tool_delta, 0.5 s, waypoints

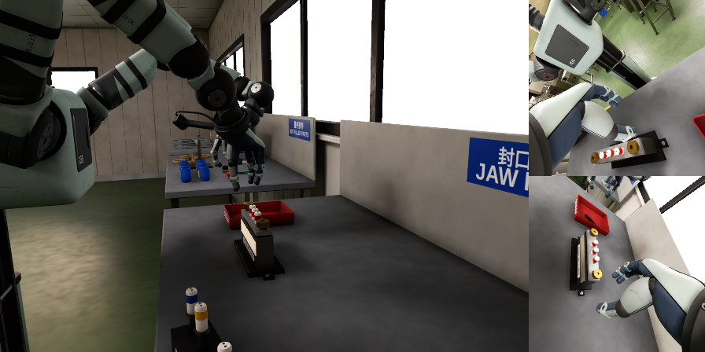R -41 151 759, 1 100 0, 50 -1 86, 50, tips 12 8 105, 20 71 105, 5 71 105, -9 34 56. L -99 152 1052, -1 100 0, 85 1 52, 50, tips 12 -8 105, 20 -71 106, 5 -70 105, -8 -34 55. Base. Camera 1231, 0 18 98, 100 3 0

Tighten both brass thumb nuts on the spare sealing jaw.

done
